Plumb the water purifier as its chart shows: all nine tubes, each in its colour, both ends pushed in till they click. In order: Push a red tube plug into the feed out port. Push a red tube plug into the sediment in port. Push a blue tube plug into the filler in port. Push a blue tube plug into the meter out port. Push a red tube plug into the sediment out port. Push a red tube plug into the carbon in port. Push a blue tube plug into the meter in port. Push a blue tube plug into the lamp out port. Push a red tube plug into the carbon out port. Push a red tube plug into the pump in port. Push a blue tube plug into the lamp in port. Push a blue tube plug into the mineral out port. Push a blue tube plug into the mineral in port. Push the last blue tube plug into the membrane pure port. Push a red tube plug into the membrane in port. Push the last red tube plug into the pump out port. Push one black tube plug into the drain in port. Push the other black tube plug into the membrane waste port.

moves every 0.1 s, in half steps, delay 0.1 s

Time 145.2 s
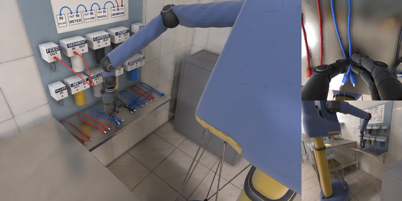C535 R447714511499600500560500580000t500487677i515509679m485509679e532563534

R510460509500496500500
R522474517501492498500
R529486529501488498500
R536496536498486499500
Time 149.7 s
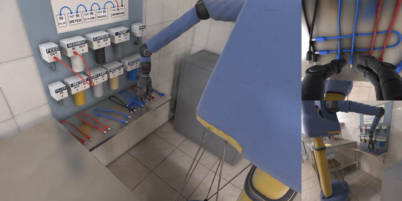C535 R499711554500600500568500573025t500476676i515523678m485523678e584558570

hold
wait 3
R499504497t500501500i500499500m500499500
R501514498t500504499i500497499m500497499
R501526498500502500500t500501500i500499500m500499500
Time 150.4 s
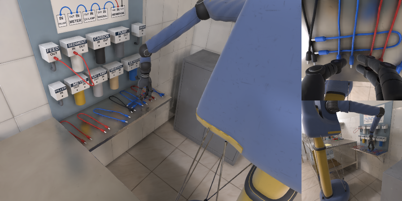C535 R499712554500600500568500573024t500476676i515523678m485523678e584558570

R499532497t500503499i500498499m500498499
R498526496t500503501i500497501m500496501
R499514497
R502504497t500503501i500497501
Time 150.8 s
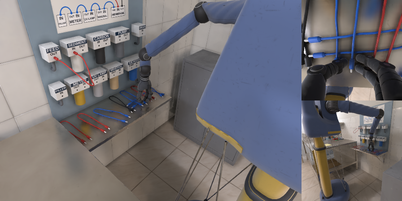C535 R499718554500600500569500573017t500480676i515520678m485519678e582562568

Rt500505500i500495500m500495500
Rt500505500i500495500m500495500
Rt500505500i500495500m500495500
Rt500499500i500495500m500500499
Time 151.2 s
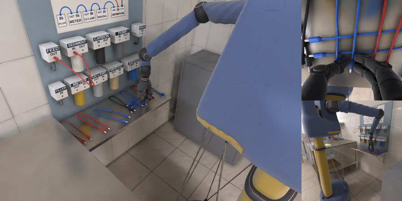C535 R499718554500600500568500573010t500483677i515515678m485516678e582563568

Rt500499500i500494500
R509502494t500502499i500499499m500499499
R515500486t500505499i500497499m500496500
R529498471t500508497i500496498m500494499
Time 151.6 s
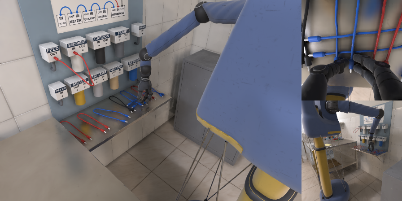C535 R500718553500600500569500573009t500483677i515513678m485516678e583562569

R541498460t500509497i500494498m500493498
R551498450
R552498448
R553498446
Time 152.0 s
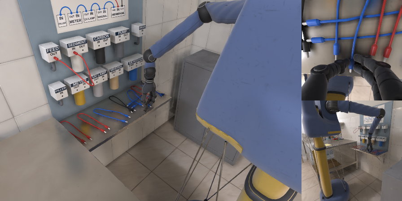C535 R509718544500600500569500573007t500484676i515513678m485515678e590562571

R552500448
R552500451
R549500453e524502507
R536500464
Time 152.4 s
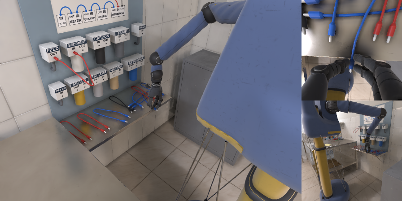C535 R519718535499600500569500573007t500484676i515513678m485515678e595563572

R522500474
R508506488495500497500
R502512497493500493500
R500514500493500493500t500503498i500498498m500497498
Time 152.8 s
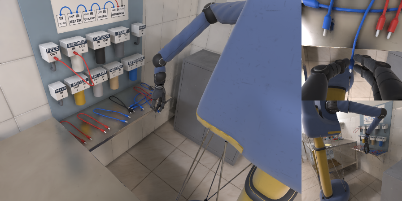C535 R523719531501600498569500573007t500484676i515514679m485515678e597564573

R499508497496500495500t500496499i500505499m500504499
R501504498t500490500i500511500m500509500
Rt500489501i500511501m500510501
Rt500493501
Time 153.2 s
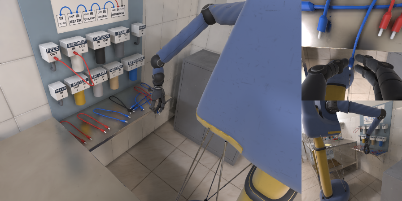C535 R523721532504600496569500573023t500476676i515522678m485522678e595565572

Ri500503500
hold
hold
R490498500502526501500t500501500i500499500
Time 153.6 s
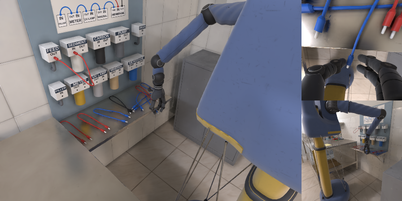C535 R523721532504600496569500573028t500474677i515525678m485524678e595565572

R482500505503548502500t500504500i500495500m500496500
R487500505503538502500t500505500m500495500
Rt500505500i500495500m500495500
Rt500505500i500495500m500495500
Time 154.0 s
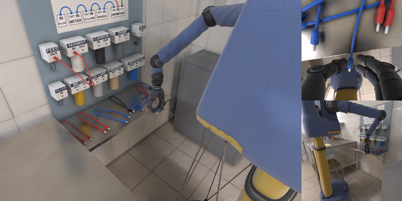C535 R521721533502600497584500555019t500479677i515520678m485520678e596568572

R501498496500500500500t500505500i500495500m500495500
Rt500505500i500495500m500495500
Rt500505500i500495500m500495500
Rt500500499i500494500m500500499
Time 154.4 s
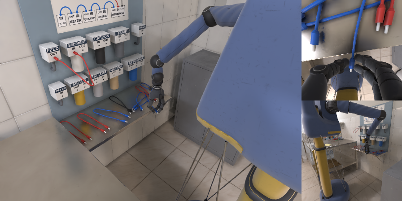C535 R521721533502600497584500555011t500483677i515515679m485517679e596568572

Rt500503499i500498499m500497499
Rt500508497i500496498m500494498
Rt500512495i500494496m500491497
Rt500512495i500492496
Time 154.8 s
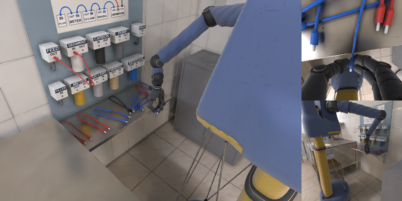C535 R521721533502600497584500555009t500483677i515515678m485516678e596568572

Ri500491497m500491497
hold
hold
hold
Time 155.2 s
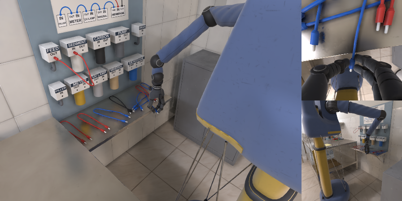C535 R521721533502600497584500555008t500484676i515514678m485516678e596568572

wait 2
R503498492
R506498487
R508500484
R508500484t500508497i500493497m500493497
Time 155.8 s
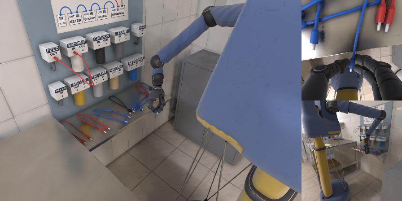C535 R521722532502600497584500555008t500484676i515514678m485516678e597568572

Rt500503499i500498499m500498499
Rt500499500i500501500m500501500
Rt500498500i500502500m500502500
Rt500497500i500503500m500503500
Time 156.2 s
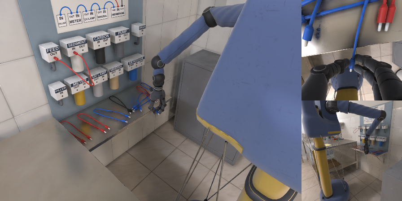C535 R522722530502600497584500555011t500483677i515516679m485517679e597569572

Rt500496500i500504500m500504500
Rt500494500i500506500m500504500
Rt500496500
hold
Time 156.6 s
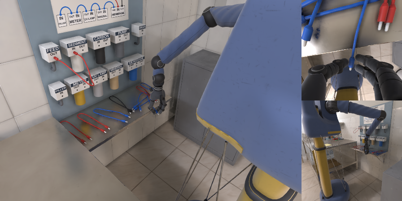C535 R522722530502600497584500555021t500478677i515521678m485521678e597569572

Ri500501500
hold
hold
R494496501502510501500t500498500i500502500m500502500
R492494504503520502500t500504500i500495500m500495500
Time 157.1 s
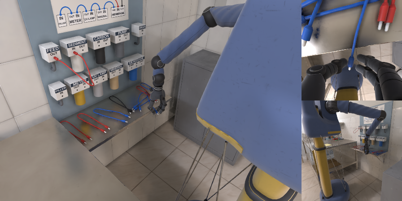C535 R522722530502600497584500554023t500477677i515522679m485522679e597569572

R493496503502516501500t500505500i500494499
R497496501m500494499
Rt500505500i500494500m500494500
Rt500505500m500494500
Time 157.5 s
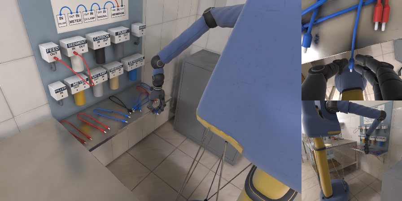C535 R521722531501600498588500547014t500481677i515517678m485517678e598570572

Rt500499500i500495500m500499500
Rt500499500i500494500m500501499
Rt500505498i500498499m500495498
Rt500510496i500497498m500492497
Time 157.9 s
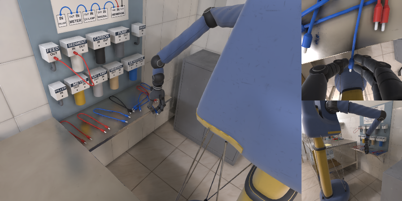C535 R521721531501600498588500547011t500480677i515513679m485516678e598570572

Rt500509497i500498498m500493498
Rt500509497i500495498
Rm500492498
Ri500494498
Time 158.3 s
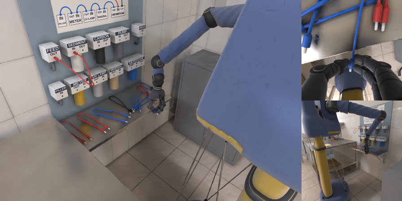C535 R521721531501600498588500547009t500483676i515514678m485515678e598570572

hold
hold
hold
hold
hold
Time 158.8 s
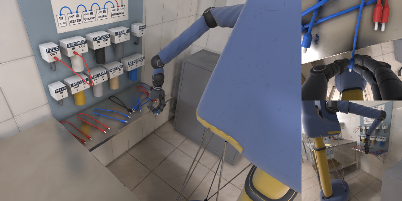C535 R521721531501600498588500547009t500483677i515514678m485515679e598570572

hold
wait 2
R498492496498502499500t500511496i500492497m500491496
R495484497497504498500m500490496
R489474495492506497500
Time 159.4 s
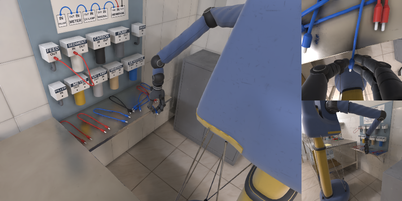C535 R521721531501600497589500546008t500483677i515514678m485515679e598570572

R482464495489508495500
R473460494486514495500e492484502
R461456493485518497500t500512495i500491497m500490496e486486500
R450460493485522497500
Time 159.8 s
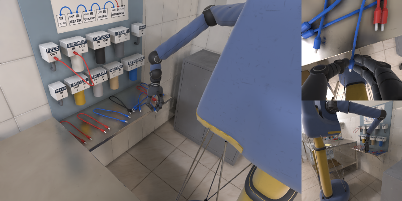C535 R517715530503599490592501540008t500483677i515513678m485514678e597567572

R438462492488524497500
R431468492491526499500
R428468492491526499500
R428470492490528500500t500514495i500490496m500488496
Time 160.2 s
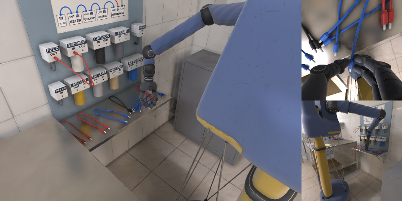C535 R503707529502598480598503521008t500483676i515513678m485514678e590566570

R427468494492528502500t500515494i500489495m500487495
R430466493492528502500t500516493
R432460493488530504500i500488495m500486494
R443454498486532507500
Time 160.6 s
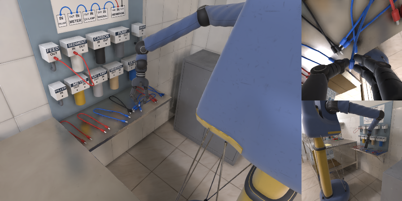C535 R488700527497596473600504501007t500484676i515513678m485514679e586568569

R454444500483532508500
R463434501479534510500
R467428502475534512500
R472428505475534512500
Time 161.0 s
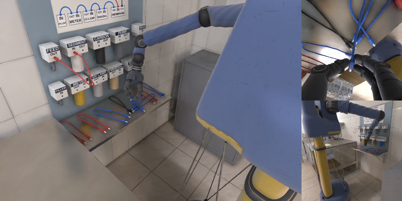C535 R478689528484591463597507476007t500484676i515513678m485514678e594569571

R469426503475536512500e562512513
R470428501474536514500
R470428501474534514500
R474434502477532513500
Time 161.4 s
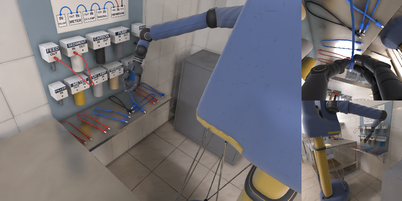C535 R472675528468583454588509454007t500484676i515513678m485514678e604571573

R477444499481528511500
R484460499486520507500
R489474498489512505500
R494486498
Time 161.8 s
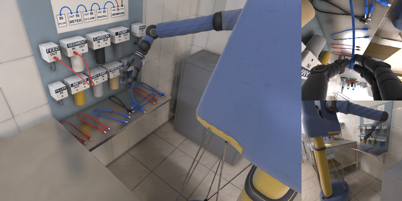C535 R467664529454574451577507436007t500484676i515513678m485514678e613575574

hold
hold
hold
hold
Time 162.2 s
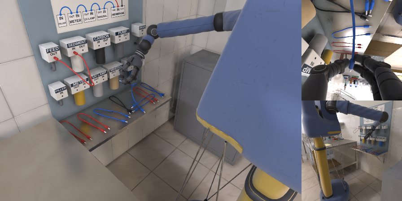C535 R466662529451572451575506435007t500484676i515513678m485514678e615576574

hold
hold
R499498494
hold
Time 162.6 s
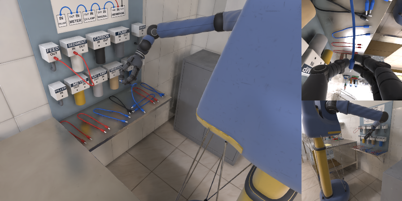C535 R466662529451572451575506435007t500484676i515513678m485514678e615576574

hold
hold
hold
R498490496499502502500
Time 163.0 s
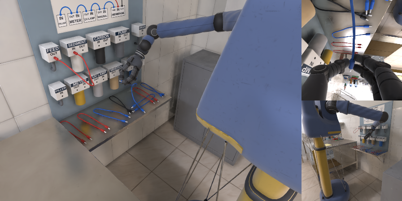C535 R466662529451572451575506435007t500484676i515513678m485514678e615576574

R494482494497504505500
R488470489494504508500
R481458485489506512500
R476446482487508515500
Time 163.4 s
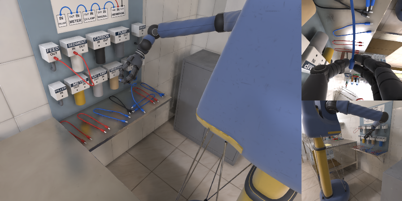C535 R464658528447568450573507433007t500484676i515513678m485514678e617578573

R475442480486510517500
R472438481485510519500
R472438481485510519500e521522495
R473438479485508519500e518518495
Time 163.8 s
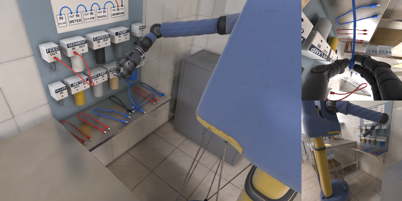C535 R458646524436556447568508427007t500484676i515513678m485514678e622582573

R475436480485508519500
R478434483486506517500
R480434484487506515500
R480432484489506517500
